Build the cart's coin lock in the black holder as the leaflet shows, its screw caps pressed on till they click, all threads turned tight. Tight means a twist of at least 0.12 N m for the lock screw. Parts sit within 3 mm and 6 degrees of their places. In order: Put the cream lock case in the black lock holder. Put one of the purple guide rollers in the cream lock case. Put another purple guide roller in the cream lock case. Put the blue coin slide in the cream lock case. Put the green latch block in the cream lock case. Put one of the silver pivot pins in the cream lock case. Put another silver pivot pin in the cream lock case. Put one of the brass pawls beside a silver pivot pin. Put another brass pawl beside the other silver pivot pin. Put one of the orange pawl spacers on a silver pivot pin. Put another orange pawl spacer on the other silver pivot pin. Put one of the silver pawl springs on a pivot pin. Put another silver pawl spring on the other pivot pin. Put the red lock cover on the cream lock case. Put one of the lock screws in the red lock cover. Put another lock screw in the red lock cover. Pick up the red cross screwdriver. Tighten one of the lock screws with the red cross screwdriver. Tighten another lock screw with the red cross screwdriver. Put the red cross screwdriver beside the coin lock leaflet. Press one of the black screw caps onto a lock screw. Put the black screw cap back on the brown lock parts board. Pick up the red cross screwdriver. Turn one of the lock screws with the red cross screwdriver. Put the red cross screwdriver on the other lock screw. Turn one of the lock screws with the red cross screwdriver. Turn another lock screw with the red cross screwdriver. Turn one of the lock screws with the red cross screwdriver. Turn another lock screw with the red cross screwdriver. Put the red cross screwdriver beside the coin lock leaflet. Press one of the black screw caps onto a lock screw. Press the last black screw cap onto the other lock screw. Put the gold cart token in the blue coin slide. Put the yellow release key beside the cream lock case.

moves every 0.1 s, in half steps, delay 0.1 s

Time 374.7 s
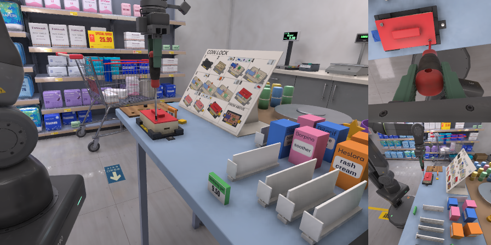C519 R477515404501600501526500403031e406436347

R501504498499612502500
R501504498499612502500
R499504498499612502500
R499504498500612500500
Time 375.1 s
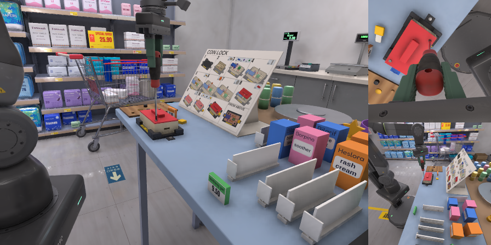C519 R478515404501600500447501415031e407436347

R499504498499612502500
R501504498499612502500
R500504500499614502500
R498504499499614502500
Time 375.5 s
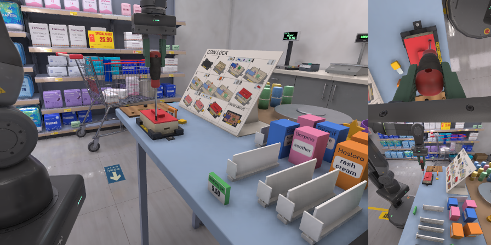C519 R478515404501600500402501481031e407436347

R498504499499612502500
R499504498499612502500
R499504498499612502500
R499504498499612502500
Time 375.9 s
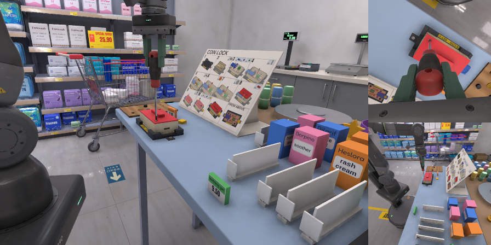C519 R478515404501600500419501559031e407436347

R498504499499612502500
R498504499499614502500
R498504499501614502500
R498504499501614502500
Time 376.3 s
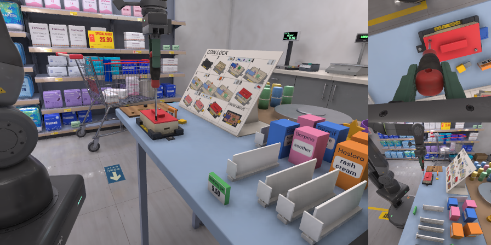C519 R477515404501600500488500599031e407436348

R498504499501606502500
R500504500499568502500
R501504498499528502500
hold
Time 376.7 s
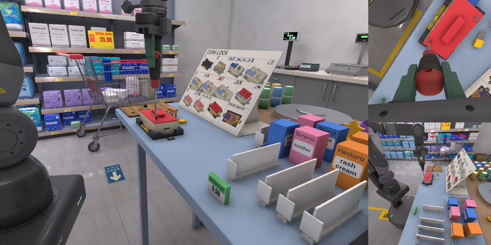C519 R477515404500600500537500593031e407436348

hold
R498504499500494500500
R498502499500486500500
R500500500500488500500
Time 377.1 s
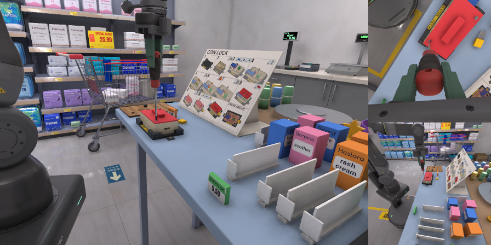C519 R477515404500600500533500594031e407436347

R501496498
R501492498
R500488500500498500500
R500480500500492500500
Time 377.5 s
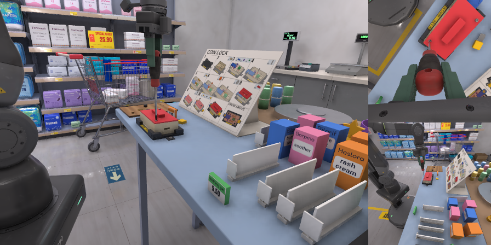C519 R477514404500600500531500595031e407436347

R499476502500482500500
R498476506500470500500
R499482512500458500500
R497488518498446499500
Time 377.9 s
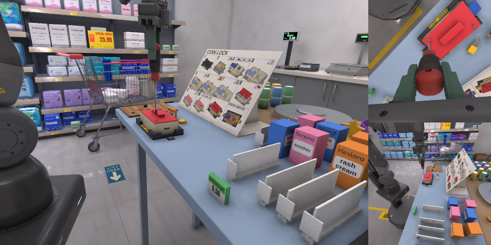C519 R477510405500600500510500599031e407436347

R498492522500432500500
R499496527500416500500
R498498531500402500500
R498498531500396500500
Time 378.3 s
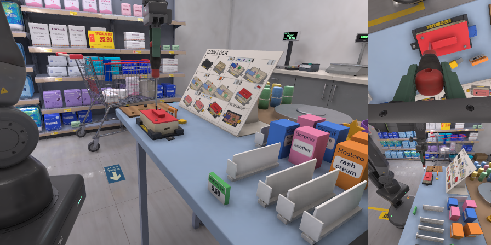C519 R477509411500600499452501588031e409436350

R499500529500394500500
R499500527500392500500
R497498526500390500500
R497498526500390500500
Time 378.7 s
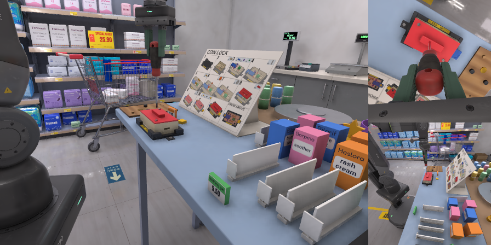C519 R476509417500600499404500527031e411436354

R497500526500392500500
R500500525500392500500
R498498524500392500500
R498498524500392500500
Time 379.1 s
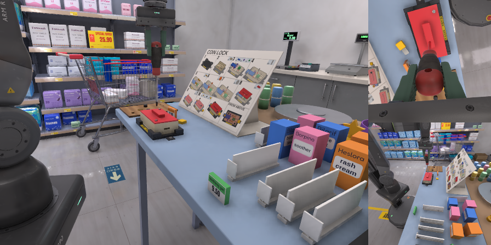C519 R476509423501600499413500450031e413437357

R497498526500390500500
R499500527502390501500
R499500527502392501500
R497500528501394498500
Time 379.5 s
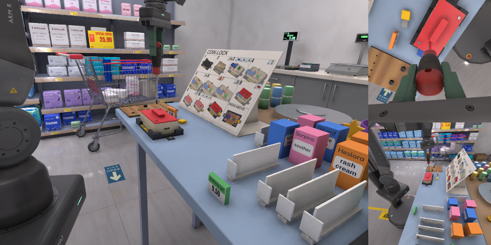C519 R476509429500600500476500403031e414437361

R497500528501396498500
R497502526500408500500
R498504522500424500500
R497506518500440500500
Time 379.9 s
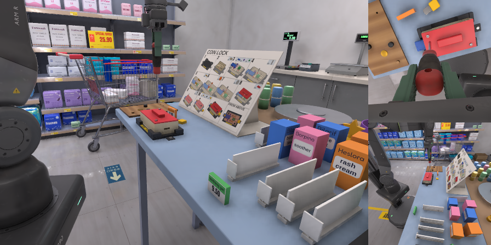C519 R475510435501600500542500409031e416438365

R499508512500454500500
R500514506500462500500
R500514500502468501500
R499508498502480501500
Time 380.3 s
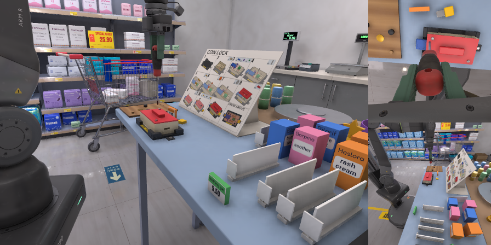C519 R475512437500600501567500426031e417438366

hold
hold
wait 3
R506504493
R511510489501500498500
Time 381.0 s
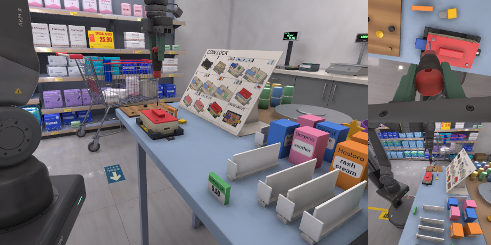C519 R475513437500600501570500428031e417438366

R509514490
R503512495501506498500
R501508496500544500500
R501506498500586500500
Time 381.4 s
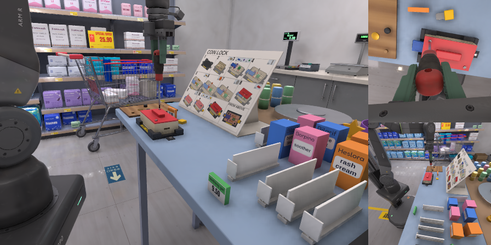C519 R477515436501600501566500425031e417438366

R501504498500608500500
R499504498500614500500
R499504498500614500500
R501504498500612500500
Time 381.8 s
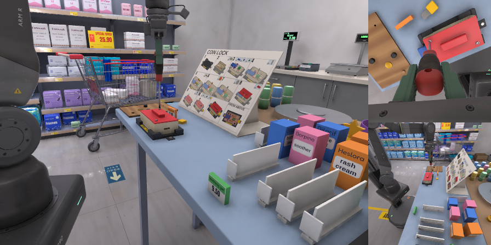C519 R477515436502600500494500400031e417438366

R501504498500612500500
R501504498500614500500
R499504498500614500500
R499504498500612500500
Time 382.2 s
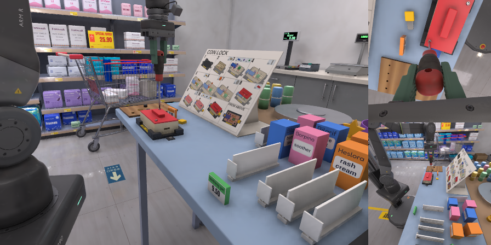C519 R477515436501600499423500437031e417439367

R499504498500612500500
R499504498500614500500
R499504498500614500500
R501504498499612502500
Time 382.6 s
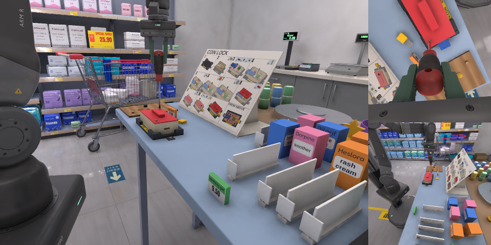C519 R477515436501600499401501514031e418439367

R501504498499612502500
R499504498500614500500
R499504498500614500500
R499504498500612500500
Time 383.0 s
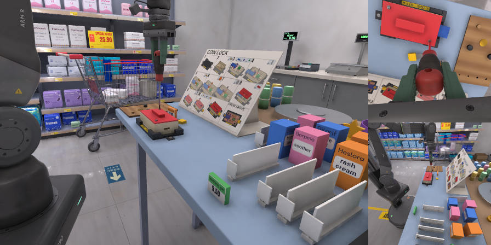C519 R477515436500600499443501582031e418439367

R499504498499614502500
R499506498500606500500
R499506498500568500500
R501504498499528502500
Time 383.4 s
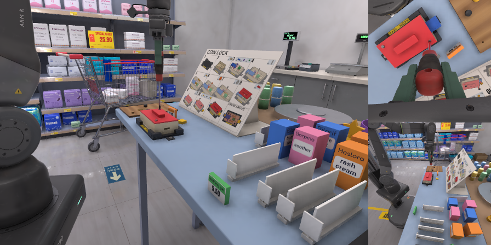C519 R477515436499600500514500599031e418439367

hold
hold
R499504498500458500500
R499504498500412500500
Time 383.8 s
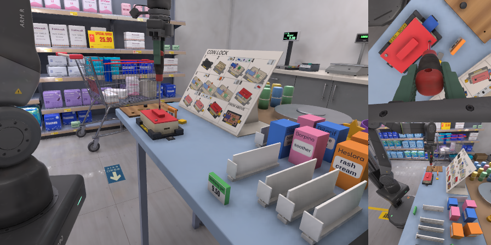C519 R477515436499600500516500599031e418439367

R499504498500390500500
R499504498500386500500
R499506498500384500500
R501506498500384500500
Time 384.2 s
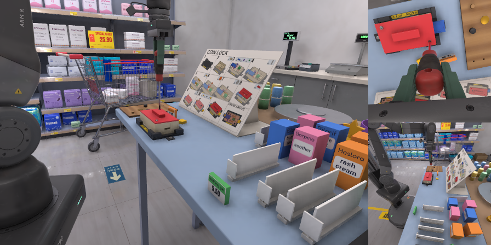C519 R477515435499600499442500581031e418439367

R501504498498386501500
R501506498498386499500
R501506498500386500500
R501506498500386500500
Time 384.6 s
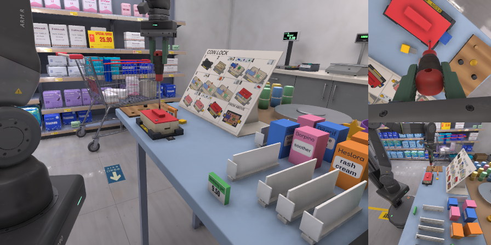C519 R477515435501600498401501512031e418439367

R501506498498388499500
R499506498500388500500
R501506498500386500500
R500506500500392500500
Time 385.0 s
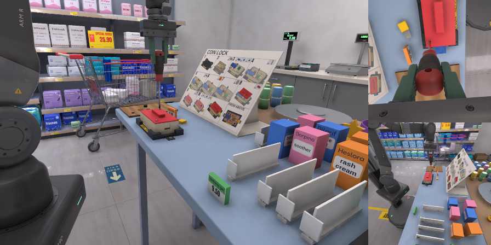C519 R477515435502600499423501436031e417438367

R500506500498432499500
R498506499500474500500
hold
hold
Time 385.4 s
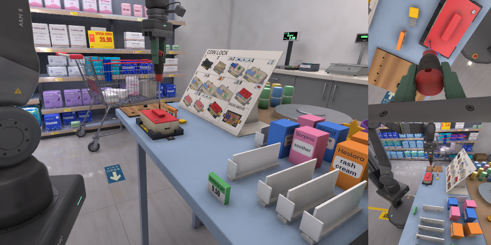C519 R477515436502600499455500411031e417438367

R501502498500502500500
R501500498500506500500
R501494498
R499488498500504500500
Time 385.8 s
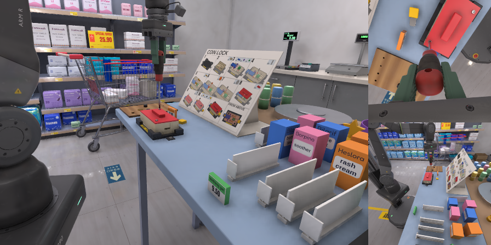C519 R477515436502600499452500412031e417439367

R499478496500508500500
R500472494500516500500
R502474486500532500500
R500482477500548500500
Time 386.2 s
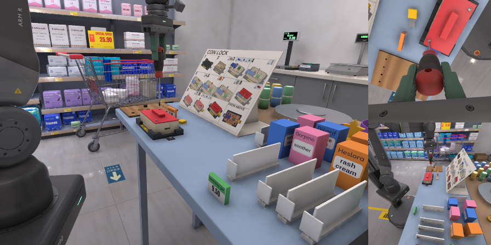C519 R477511435502600499444500417031e417438365

R501488467500568500500
R502492461500586500500
R503496459500598500500
R502500461500604500500
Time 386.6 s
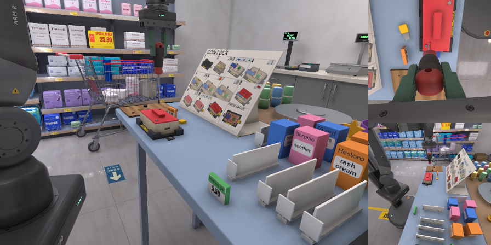C519 R477509428501600498409500458031e415437361

R502500461500608500500
R502498461500610500500
R502498461500610500500
R502498463500610500500
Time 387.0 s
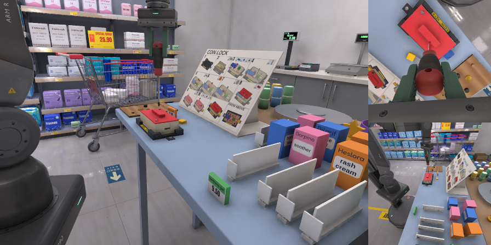C519 R478509420500600498407500535031e413437356

R502498463500608500500
R502500461500608500500
R502500461500604500500
R502502461500596500500
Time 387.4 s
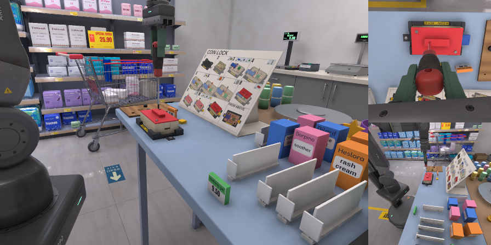C519 R478509412499600499460500592031e410436352

R501506467500576500500
R500510475500558500500
R500516485500544500500
R500516494501534498500
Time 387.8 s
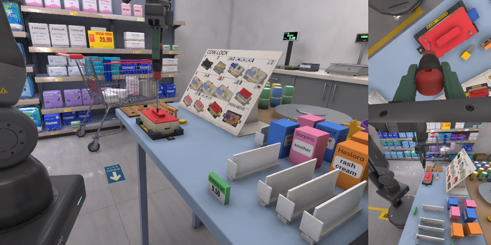C519 R479511406498600500512500599031e409436350

R501510496501520498500
R501502498
hold
hold
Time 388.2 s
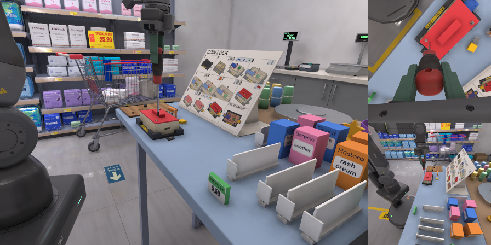C519 R479513406499600500524500597031e408436349

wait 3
R496504491
R495510482499500502500
R496512484
R500512494500492500500
R501510498500454500500
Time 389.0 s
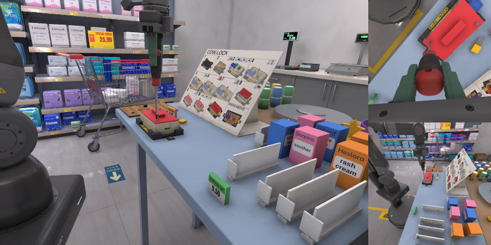C519 R478515404498600500523500597031e408436348

R499506498498414499500
R498504499498392499500
R501504498498386499500
R501504498499386502500
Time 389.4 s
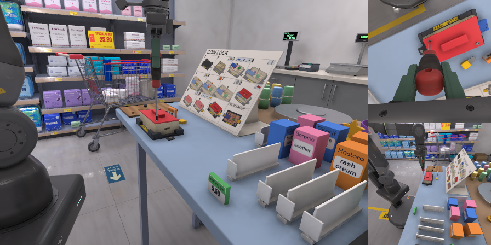C519 R478515404499600499463500593031e408436349

R501504498498386501500
R501504498498386499500
R501504498498388499500
R501504498500388500500
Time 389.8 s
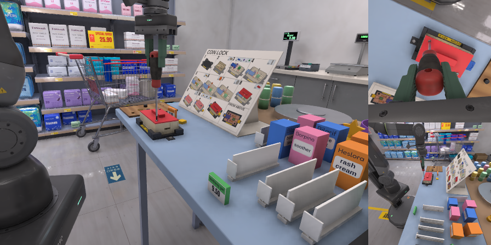C519 R478515404500600498406500535031e408436349

R501504498498386499500
R501504498498386499500
R501504498498388499500
R501504498500388500500
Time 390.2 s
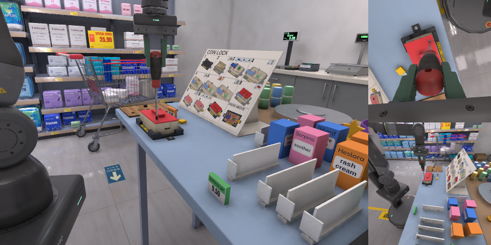C519 R478515404501600499410500456031e407436348

R501504498500394500500
R501504498498432499500
R500504500498474499500
hold
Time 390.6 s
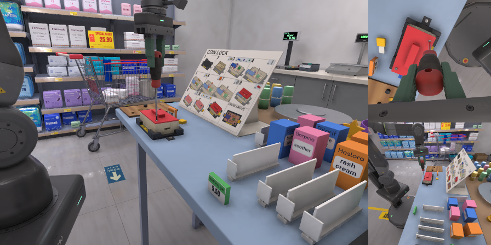C519 R478515403502600499451500413031e407436348

hold
R501502498500504500500
R501498498500506500500
R501494498500506500500
